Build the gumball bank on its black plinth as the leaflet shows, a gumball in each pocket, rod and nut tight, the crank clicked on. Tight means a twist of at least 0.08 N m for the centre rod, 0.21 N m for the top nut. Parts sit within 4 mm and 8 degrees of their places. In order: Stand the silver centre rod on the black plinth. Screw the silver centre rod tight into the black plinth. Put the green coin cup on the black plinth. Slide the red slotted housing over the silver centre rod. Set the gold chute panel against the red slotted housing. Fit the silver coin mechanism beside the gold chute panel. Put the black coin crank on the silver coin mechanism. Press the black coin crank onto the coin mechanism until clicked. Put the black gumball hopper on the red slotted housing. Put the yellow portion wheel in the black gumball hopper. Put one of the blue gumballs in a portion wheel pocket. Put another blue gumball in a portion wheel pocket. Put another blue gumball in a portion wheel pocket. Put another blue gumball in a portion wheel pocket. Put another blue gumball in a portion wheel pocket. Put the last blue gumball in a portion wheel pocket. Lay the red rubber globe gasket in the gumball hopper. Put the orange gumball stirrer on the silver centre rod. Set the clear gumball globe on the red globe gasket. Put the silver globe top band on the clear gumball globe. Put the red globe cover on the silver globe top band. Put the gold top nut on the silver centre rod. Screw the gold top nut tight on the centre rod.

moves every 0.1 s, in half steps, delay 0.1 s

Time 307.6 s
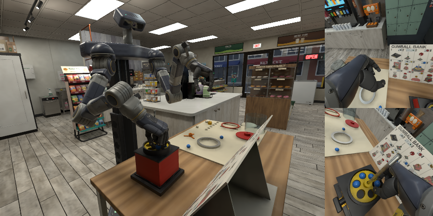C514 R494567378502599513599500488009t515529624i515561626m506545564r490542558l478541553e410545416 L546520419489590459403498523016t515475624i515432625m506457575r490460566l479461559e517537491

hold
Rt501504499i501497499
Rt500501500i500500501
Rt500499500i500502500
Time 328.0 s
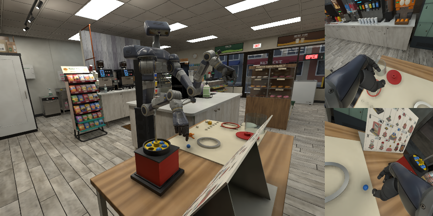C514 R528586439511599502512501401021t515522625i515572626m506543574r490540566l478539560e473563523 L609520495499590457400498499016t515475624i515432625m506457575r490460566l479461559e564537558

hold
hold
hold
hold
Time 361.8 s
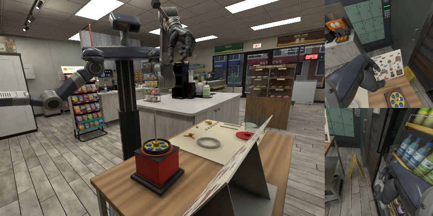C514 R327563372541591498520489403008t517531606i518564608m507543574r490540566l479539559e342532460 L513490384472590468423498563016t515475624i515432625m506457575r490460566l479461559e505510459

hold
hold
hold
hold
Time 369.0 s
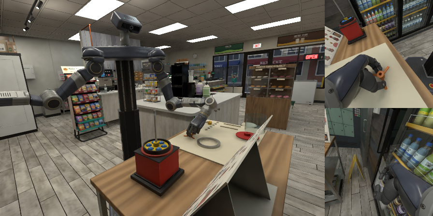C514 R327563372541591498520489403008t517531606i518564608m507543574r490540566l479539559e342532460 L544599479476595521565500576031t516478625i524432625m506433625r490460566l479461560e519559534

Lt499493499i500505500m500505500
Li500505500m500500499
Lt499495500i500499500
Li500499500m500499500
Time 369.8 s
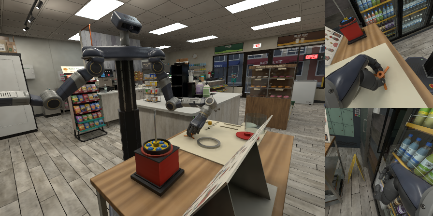C514 R327563372541591498520488403008t517531606i518564608m507543574r490540566l479539559e342532460 L543599479476595521565500576021t517470625i524435626m506434626r490460566l479461560e519559534

Lt498493499
Lt498492499
Lt499494498i499504499m500503499r500500499l500500499
Lt499489496i499507498m500506498r500500497l500500498
Lt500484495i499509498m500508497l501500497
Lt500484495i499508498r500500497
Lr500500497l501499497
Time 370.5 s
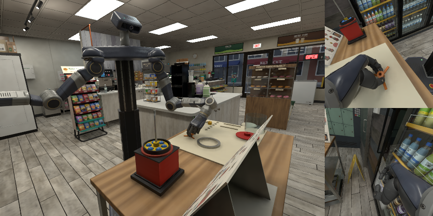C514 R327563372541591498520489403008t517531606i518564608m507543574r490540566l479539559e342531460 L543599479476595521565500576016t517467625i524437626m507436625r490460563l479461557e519559534

hold
Lr500500497l500500498
Lr500500497l500500498
hold
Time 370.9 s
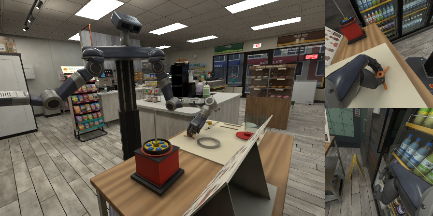C514 R327562372541591498520489403008t517531606i518564608m507543574r490540566l479539559e342531460 L543599479476595521565500576016t517467625i524437626m507436625r491460560l479460554e519559534

L498500501r499499497l500499498
L498482501
L498458501
L499444496t500489496i499505498m499505498r500499499l500499498
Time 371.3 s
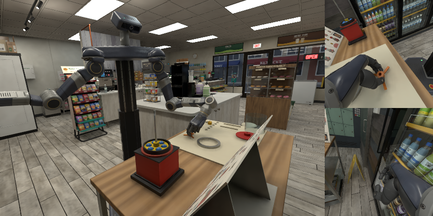C514 R327563372541591498520489403008t517531606i518564608m507543574r490540566l479539559e342532460 L543595479475595521565500576016t516467625i524437626m507436625r490459557l478459552e519559534

L494442487500496500500e520492502
L489442468500490500500r500498499e531486508
L482442450498486501500t501489497e540480511
L476440437498482501500e540480501
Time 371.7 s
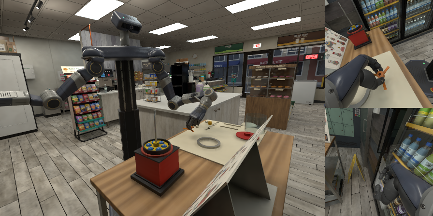C514 R327562372541591498520489403008t517531606i518564608m507543574r490540566l479539559e342531460 L540582472474595519560500580016t516467624i524436625m506436625r490457556l478458551e525556536

L473438431498480501500t501487496i499506498m500506498e531486484
L471436428498478501500t501485496i498507499
L472434427498478501500t501484495i498507498m500507497
L472434427497480500500t501485495
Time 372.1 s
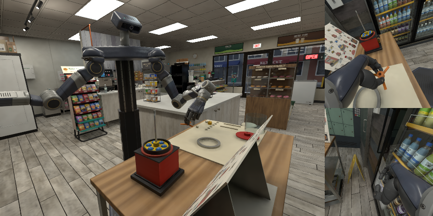C514 R327563372541591498520489403008t517531606i518564608m507543574r490540566l479539559e342532460 L534568455471595515547500588016t516466625i524436626m506436625r490457556l478458551e532553530

L471434428497480500500
L469436429498478501500i499508498
L465436430498476501500
L453440438497476500500
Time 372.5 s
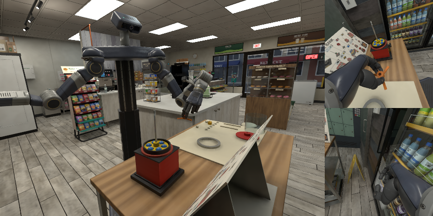C514 R327562372541591498520489403008t517531606i518564608m507543574r490540566l479539559e342532460 L527553438469595509532501595016t516466624i524436625m506436625r490457556l478458551e538548520

L439446446497474500500e509482458
L424452457498472501500e503486461
L418456462498472501500t501489497i499506498m500505498
L426456452500470500500t501488496
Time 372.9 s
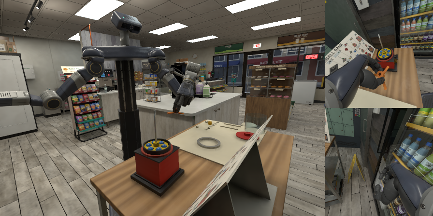C514 R327563372541591498520489403008t517531606i518564608m507543574r490540566l479539559e342532460 L511542426469595502512502599016t516467624i524436625m506436625r490457556l478458551e539545510

L436454439500470500500t501486496i499507498m500506498
L451454426501470502500t501488496i499506498e487462417
L464456420501470502500t501489497m500505499e483454415
L469456416500470500500t501487496i499507498m500506498e486446418
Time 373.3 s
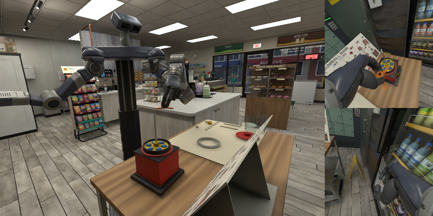C514 R327563371541591498520489403008t517531606i518564608m507543574r490540566l479539559e342531460 L499532410469595496490501599016t516467624i524436625m506436625r490457556l478458550e537536492

L472454417500470500500t501486496
L471456419501472502500t502485495i499508498m500507497
L472464427500474503500
L483498452498482501500
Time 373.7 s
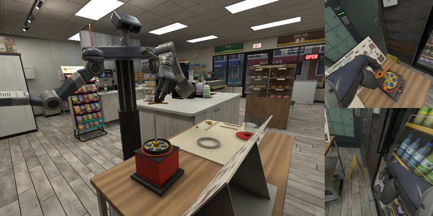C514 R327563372541591498520489403008t517531606i518564608m507543574r490540566l479539559e342532460 L492523391469595491469499595016t516466624i524436625m506436625r490457556l478458550e532523475

L495528475500490500500
L502528493
Lt500490497i499506498m500505498
hold
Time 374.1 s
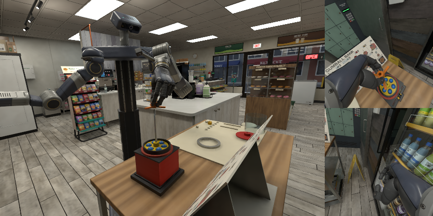C514 R327562372541591498520489403008t517531606i518564608m507543574r490540566l479539559e342532460 L491527387470595489465499594016t517467624i524436625m506436625r490457556l478458550e529524475

hold
L501500502502498496500t501489497
L501500502504496492500
L501504502503496495500
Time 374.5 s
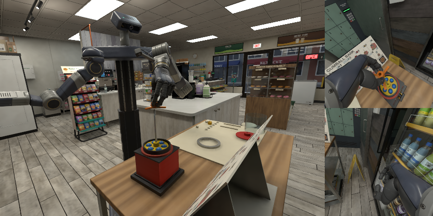C514 R327563372541591498520489403008t517531606i518564608m507543574r490540566l479539559e342532460 L492528387473596490463499593016t516467625i524437625m506436625r490457556l478458550e529523474

L503512503
L504516505
L503514503
L501508504
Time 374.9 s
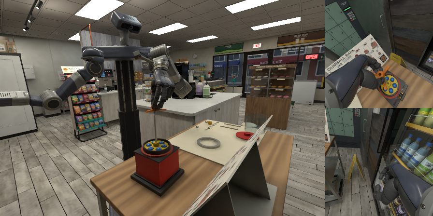C514 R327562372541591498520489403008t517531606i518564608m507543574r490540566l479539559e342532460 L492531387473596491462499593016t516467625i524437625m506436625r490457556l478458550e529524474

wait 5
L503498503
hold
L503498503
hold
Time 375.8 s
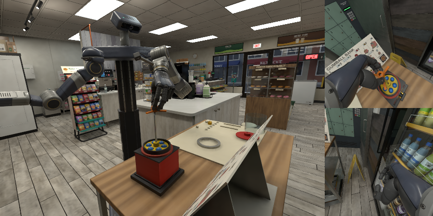C514 R327563372541591498520489403008t517531606i518564608m507543574r490540566l479539559e342532460 L492531387473596491463499593016t516467625i524437625m506436625r490457556l478458550e529525475

hold
L503520503500504500500
L501544502502506499500
L501562502e500526518
L501570504500502500500e499530524
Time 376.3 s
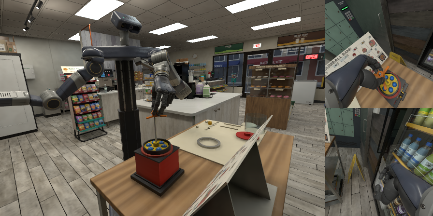C514 R327563372541591498520489403008t517531606i518564608m507543574r490540566l479539559e342532460 L492540387474596492465498594016t516467625i524437625m506436625r490457556l478458550e529529477

L501572504e495534525
L501570504
L501564504
L503554503
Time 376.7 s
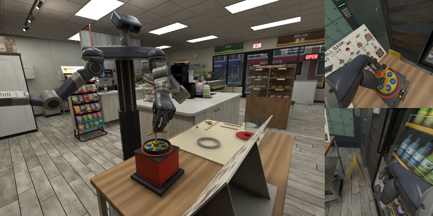C514 R327563372541591498520489403008t517531606i518564608m507543574r490540566l479539559e342532460 L492555387474596492466498594016t516467625i524437625m506436625r490457556l478458550e527536483

L503542503
L501528504
L501512504
L503502503
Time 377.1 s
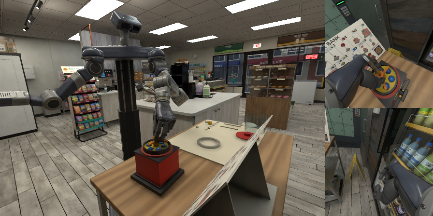C514 R327563372541591498520489403008t517531606i518564608m507543574r490540566l479539559e342532460 L492562387474596492466498594016t516467625i524437625m506436625r490457556l478458550e526539485

hold
hold
Lt501491498i499504499m500503499
Lt500497500i500501500m500501500
Lt500501500i500499500m500499500
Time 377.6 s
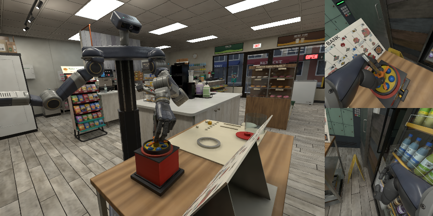C514 R327563372541591498520489403008t517531606i518564608m507543574r490540566l479539559e342532460 L492562387474596492466498594017t517468625i524436625m506436625r490457556l478458550e526539485

Lt500502500i500498500m500498500
Lt500503500i500497500m500497500
Lt500504500i500496500m500496500
Lt499509499i500493500m500493500r500502504l500502504
Li499495500m500496500r500501504l500501503
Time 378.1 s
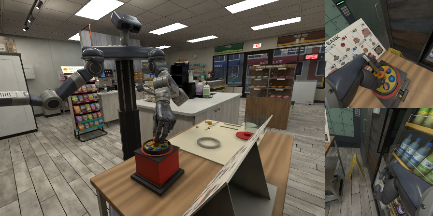C514 R327563372541591498520489403008t517531606i518564608m507543574r490540566l479539559e342532460 L492562387474596492466498594026t517472625i525432625m506431625r490457556l478458551e526539485

Lr500502507l501502505
Lt499502500
L501496504r500501505l500500502
L507480505m500499500r500500502l500500502
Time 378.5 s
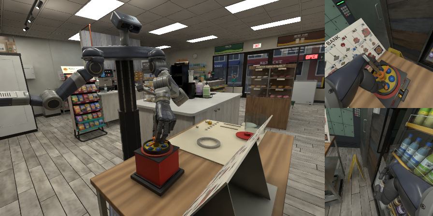C514 R327563372541591498520489403008t517531606i518564608m507543574r490540566l479539559e342532460 L492562387474596492466498594036t515479624i524428625m506428625r490460563l479461556e526539485

L512460505r500500502
L516440507l500500502
L521428509e521468482
L521434509l500500501e520466483
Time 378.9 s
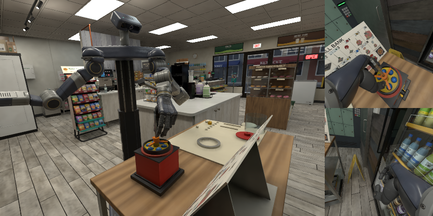C514 R327563372541591498520489403008t517531606i518564608m507543574r490540566l479539559e342532460 L495552388474596492466498594037t515479624i524428625m506427625r490460566l478460558e529534483

L516446507
L509468505
Ll501500501
hold
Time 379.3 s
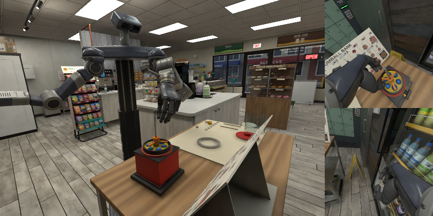C514 R327563372541591498520489403008t517531606i518564608m507543574r490540566l479539559e342532460 L497543389474596492466498594037t515479624i524428625m506427625r490460566l478461559e531531481

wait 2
Li500499500
Lt500506501i500490500m500497500r500500501
Lt498525500i500471497m500483500r499501512l501502505
Lt499542493i499460491m499465495r497477541l499494528
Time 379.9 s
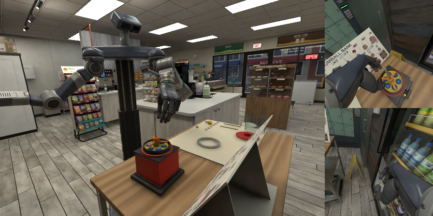C514 R327563372541591498520489403008t517531606i518564608m507543574r490540566l479539559e342532460 L497543389474596492466498594054t514488626i524415625m506422625r490461570l479461561e531531481

Lt500544486i497458484m498452485r496433545l494462544
Lt499532484m498465486r498413521l491421522
Lt500517487i499484490m499482491r501441499l491426497
Lt501506493m500491494r502476492l496457482
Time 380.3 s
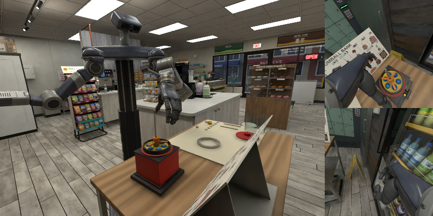C514 R327563372541591498520489403008t517531606i518564608m507543574r490540566l479539559e342532460 L497543388474596492466498594096t514534610i521373609m504375612r487380610l470391597e531531481

Lt502503496r500489494l499485487
R505498503 L504498505t501497503i500504503m500502502r499497500l501498498
R525496508499500498500 L521500516500496500500t500498501i500502501m500502501
R549496511497498497500 L541504531500492500500t500496503i500503502m500502502
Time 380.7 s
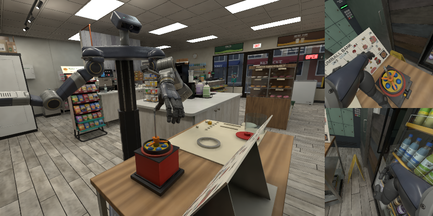C514 R329562372542591497520488403008t517531606i518564608m507543574r490540566l479539559e343533461 L499543390474596492464498593096t515534609i521373609m504373611r487373608l470378587e532532482

R575496515495496497500 L564506545500488500500t500498502i499500500r500501501
R594496518493496495500 L580508555500486497500t500497503i500502502m500501501
R600496520495496494500 L584510560500484497500t500500501m500502502e527524553
R601496517495496494500 L583510561500484497500t500499501i500501501m500501501e525522555
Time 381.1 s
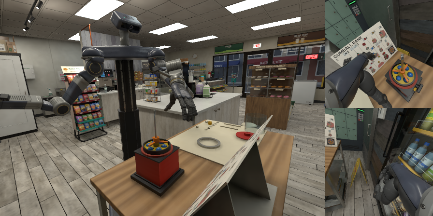C514 R348562375545589495522484404008t517531606i518564608m507543574r490540566l479539559e351545467 L515545400476596489455499589096t515531611i521375611m504374612r487374609l470379588e537538493

R601496517495496494500 L584510560502484496500t500494503i500503501m500502501e517522554
R601496517495496494500 L583510558503484497500t500501500i500500501m500500501e513520552
R599496519495496494500 L583510558502484499500t500502499e510518552
R601496517494496492500 L584510560500484497500i500499500e507518552
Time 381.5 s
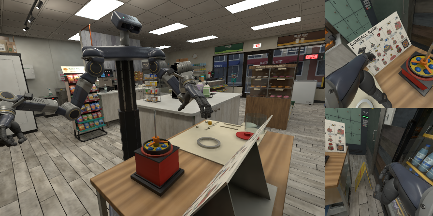C514 R371561379548587493524479405008t517531606i518564608m507543574r490540566l479539559e361554473 L533547413479597487444499583096t515530612i521375612m504374613r487374609l470379588e539543506

R601496517494496492500 L584510560502484496500e504514549
R600498520496496493500 L584510560503482497500e502512546
R599496519495496494500 L583510558502482499500e500512544
R599496516495496494500 L583510558500484497500
